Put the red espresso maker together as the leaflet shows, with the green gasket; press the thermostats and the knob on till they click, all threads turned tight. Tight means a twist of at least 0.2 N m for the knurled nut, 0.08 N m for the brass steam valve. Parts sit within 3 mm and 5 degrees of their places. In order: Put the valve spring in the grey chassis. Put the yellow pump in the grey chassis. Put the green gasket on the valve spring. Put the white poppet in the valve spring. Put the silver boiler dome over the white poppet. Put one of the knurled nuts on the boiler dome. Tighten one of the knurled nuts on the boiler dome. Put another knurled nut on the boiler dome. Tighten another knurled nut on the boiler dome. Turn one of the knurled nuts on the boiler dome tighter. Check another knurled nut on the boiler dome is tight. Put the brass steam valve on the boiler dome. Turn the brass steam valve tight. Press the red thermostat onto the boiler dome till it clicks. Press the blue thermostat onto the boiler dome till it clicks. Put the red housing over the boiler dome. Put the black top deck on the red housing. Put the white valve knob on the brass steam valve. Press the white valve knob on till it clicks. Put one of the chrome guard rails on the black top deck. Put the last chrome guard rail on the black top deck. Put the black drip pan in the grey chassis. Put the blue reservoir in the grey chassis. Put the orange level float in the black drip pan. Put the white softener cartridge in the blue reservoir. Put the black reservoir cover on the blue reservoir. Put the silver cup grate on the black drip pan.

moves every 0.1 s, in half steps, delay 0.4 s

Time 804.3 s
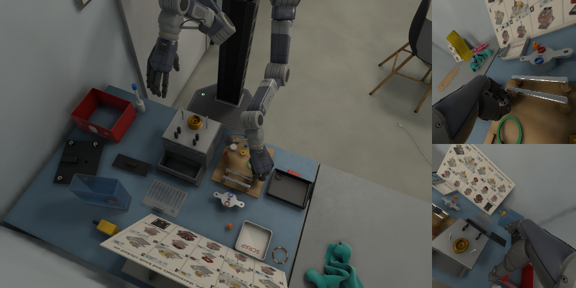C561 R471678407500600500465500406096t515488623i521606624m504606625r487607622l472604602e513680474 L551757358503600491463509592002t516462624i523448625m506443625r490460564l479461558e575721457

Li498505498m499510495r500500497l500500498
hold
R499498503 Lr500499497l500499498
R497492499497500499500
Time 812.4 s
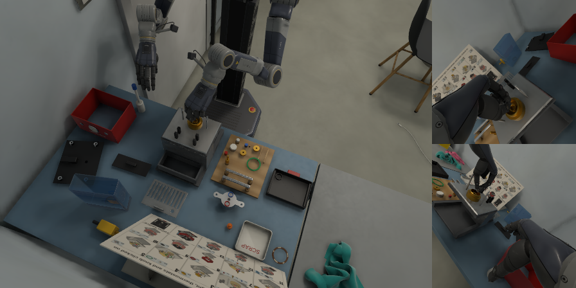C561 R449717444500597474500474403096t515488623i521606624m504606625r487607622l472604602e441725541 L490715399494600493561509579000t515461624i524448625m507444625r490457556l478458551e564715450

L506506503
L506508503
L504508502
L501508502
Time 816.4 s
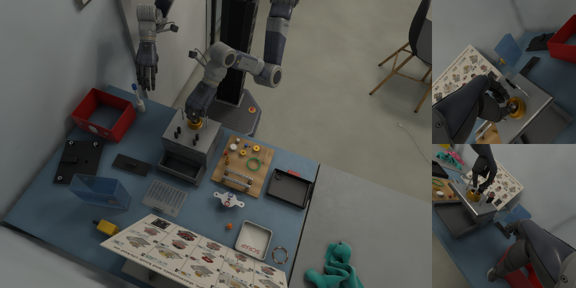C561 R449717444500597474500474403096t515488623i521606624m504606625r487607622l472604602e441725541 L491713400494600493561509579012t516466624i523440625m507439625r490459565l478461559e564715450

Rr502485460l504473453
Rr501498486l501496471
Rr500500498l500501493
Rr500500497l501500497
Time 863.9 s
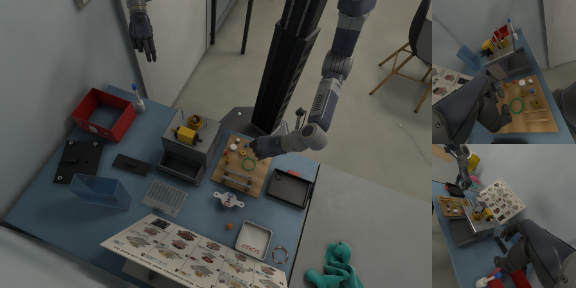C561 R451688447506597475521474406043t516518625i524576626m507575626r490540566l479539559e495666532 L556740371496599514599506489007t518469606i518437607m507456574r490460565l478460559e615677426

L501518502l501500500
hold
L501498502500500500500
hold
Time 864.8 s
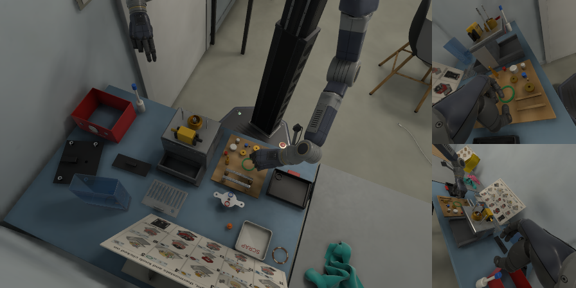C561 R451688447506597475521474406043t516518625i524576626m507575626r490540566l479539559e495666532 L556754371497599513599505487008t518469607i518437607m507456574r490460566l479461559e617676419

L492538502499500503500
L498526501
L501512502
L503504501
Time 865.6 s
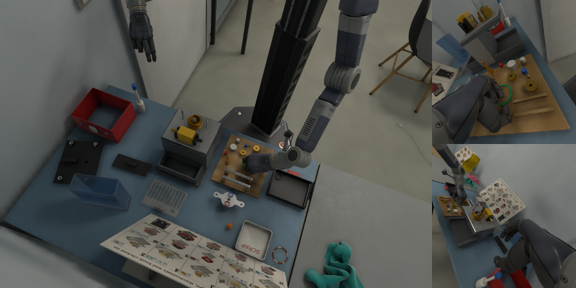C561 R451688447506597475521474406043t516518625i524576626m507575626r490540566l479539559e495666532 L551764371496599513599506487008t518469607i518437607m507456574r490460566l479461559e614674411

hold
L501500502
L501502502
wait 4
Lt499495500i500504500
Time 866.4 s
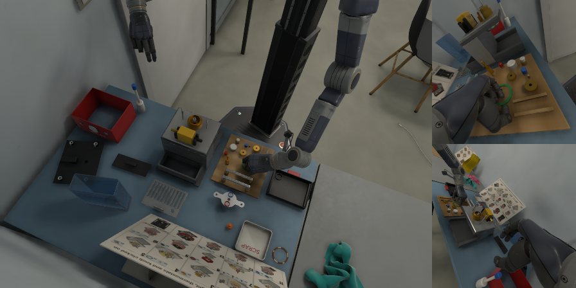C561 R451688447506597475521474406043t516518625i524576626m507575626r490540566l479539559e495666532 L551764371496599513599506487007t518469606i518437607m507456574r490460566l479461559e614674411

hold
Lt500496500i500504500
Li500505500
hold
Lt500499500i500505500
L502498503t500498500i501505500
Lt500498501i501505500
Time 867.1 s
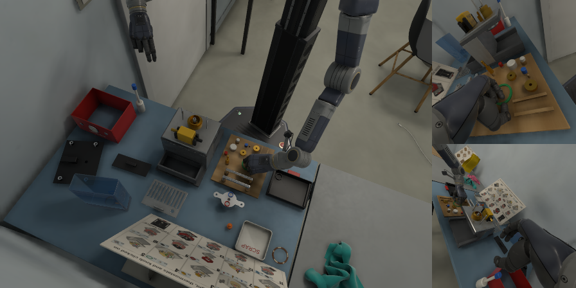C561 R451688447506597475521474406043t516518625i524576626m507575626r490540566l479539559e495666532 L551764371496599513599506487001t517464606i518441608m507456574r490460566l479461559e614674411

Lt500497501
L503500501t500500499i500501498
Lt500498498i500503497m500500497r500500498l500500498
Lr500500497
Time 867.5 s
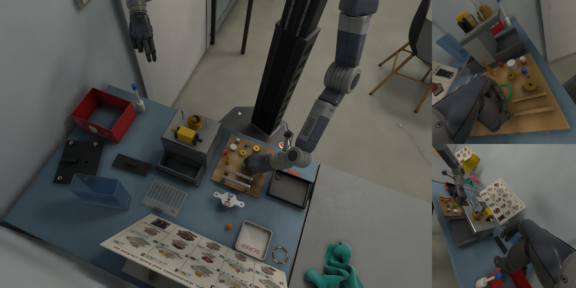C561 R451688447506597475521474406043t516518625i524576626m507575626r490540566l479539559e495666532 L551764371496599513599506487000t518463606i519446608m507456574r490460566l479461559e614674412

Lt501496498i501504498m500500497l501500497
Lm500500497r500500497
Lm500500497r500500497l500500498
Lm500500497l500500498
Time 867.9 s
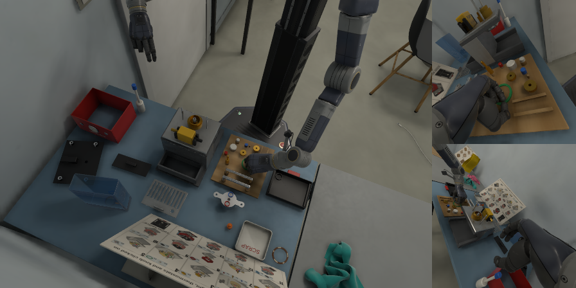C561 R451688447506597475521474406043t516518625i524576626m507575626r490540566l479539559e495666532 L551764371496599513599506487000t517463606i519447608m507456572r491460564l479461558e614674411

Lm500500497r499500497l500500498
hold
Lm500500497r500499498l500499498
hold
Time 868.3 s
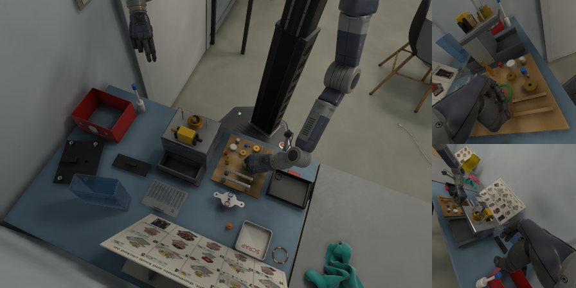C561 R451688447506597475521474406043t516518625i524576626m507575626r490540566l479539559e495666532 L551764371496599513599506487000t518463606i519447608m507456569r491460561l479461555e614674411

hold
L501476502r499499499l500499499
L500448500
L502428499
L502418503
L501412502
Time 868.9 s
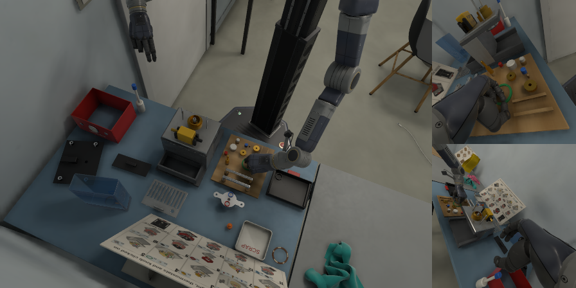C561 R451688447506597475521474406043t516518625i524576626m507575626r490540566l479539559e495666532 L551764371496599513599506487000t518463606i519447608m507456565r491459558l479460553e614674413

L499412503502498499500
L498412504502494499500
L494412506500494500500e499502519
L487414510500494500500e500500509
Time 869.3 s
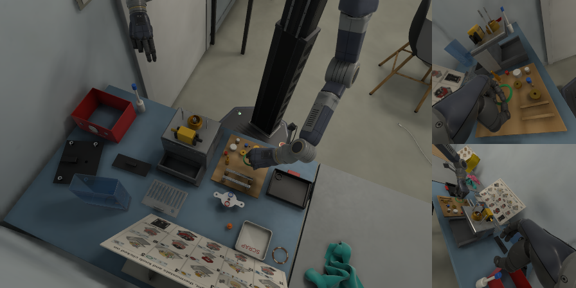C561 R451688447506597475521474406043t516518625i524576626m507575626r490540566l479539559e495666532 L551747371495599512599506487000t518463606i519447608m507456565r490459557l478459552e616676421

L478418515502492499500
L465426520502492499500
L453436527500494500500
L439454535500494500500
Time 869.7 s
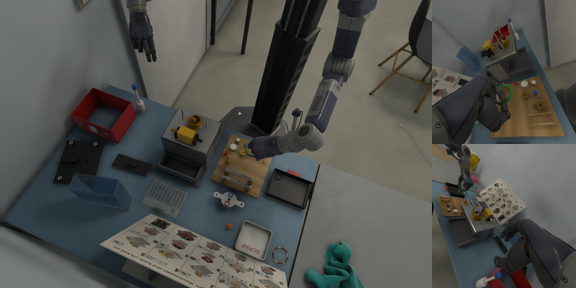C561 R451688447506597475521474406043t516518625i524576626m507575626r490540566l479539559e495666532 L549725372495599512600506492000t518463606i519447608m507456565r490459557l478459552e615677427

L430470540501492502500
L429480541501492502500
L427484541500494500500
L427486541498494501500
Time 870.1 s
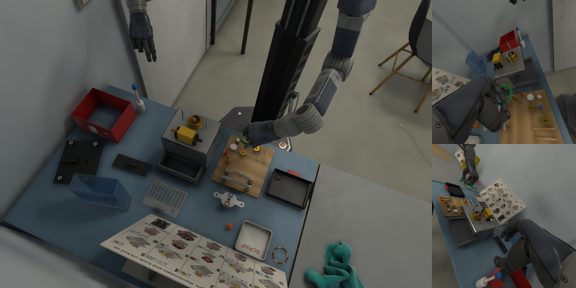C561 R451688447506597475521474406043t516518625i524576626m507575626r490540566l479539559e495666531 L541712377495599512600505497000t518463606i519447608m507456565r490459557l478459552e614677426

L426486540499492503500e492492454
L424484541501492502500
L427486541500492500500
L426496540498492501500
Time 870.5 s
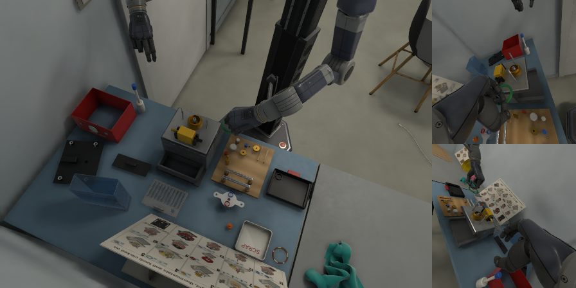C561 R451688447506597475521474406043t516518625i524576626m507575626r490540566l479539559e495666532 L522707387495599512600505503000t518463606i519447608m507456565r490459557l478459552e612676420

L429508538499492503500
L446532531499494503500
L465552520499494503500
L485548511
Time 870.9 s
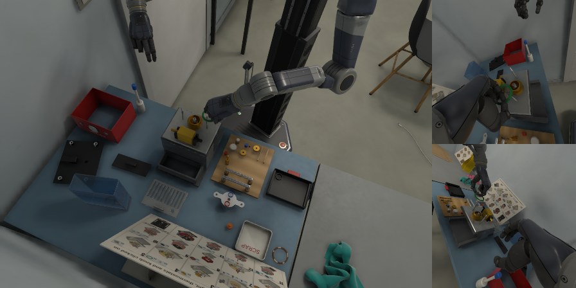C561 R451688447506597475521474406043t516518625i524576626m507575626r490540566l479539559e495666532 L504705396495599511600505509000t518463606i519447608m507456565r490459557l478459552e607674408

L499532503
L505514497
L505504497
hold
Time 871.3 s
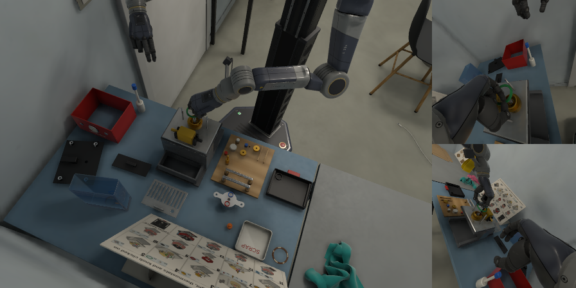C561 R451688447506597475521474406043t516518625i524576626m507575626r490540566l479539559e495666532 L495714401493599511599505512000t518463606i519447608m507456565r490459557l478459552e601673407

L503500501
hold
hold
hold
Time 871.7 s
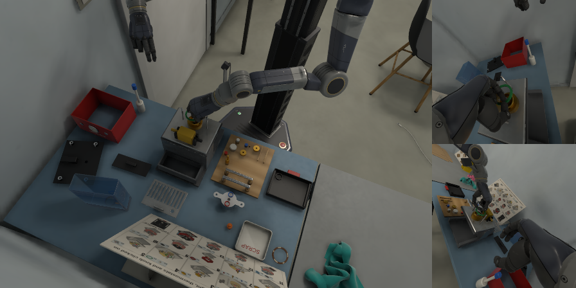C561 R451688447506597475521474406043t516518625i524576626m507575626r490540566l479539559e495666532 L495716401493599511599506513000t518463606i519447608m507456565r490459557l478459552e602673408

hold
L504498500
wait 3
L503500498
L503502498501500497500
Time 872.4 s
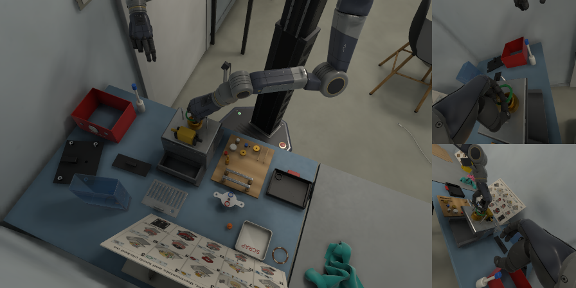C561 R451688447506597475521474406043t516518625i524576626m507575626r490540566l479539559e495666532 L495716401493599511599506512000t518463606i519447608m507456565r490459557l478459552e602673408

L503506498500500496500
L503508498500500496500
L502508496500500496500
L502508496501500493500
L503508498501500493500
L503506498500500496500
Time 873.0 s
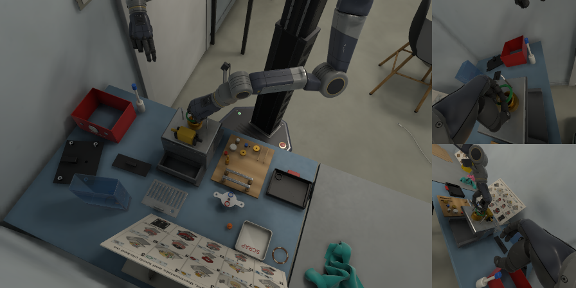C561 R451688447506597475521474406043t516518625i524576626m507575626r490540566l479539559e495666532 L496717400496599511599503513000t518463606i519447608m507456565r490459557l478459552e601673407

L503508498500500496500
L503508498500500496500
L503508501
L503508501
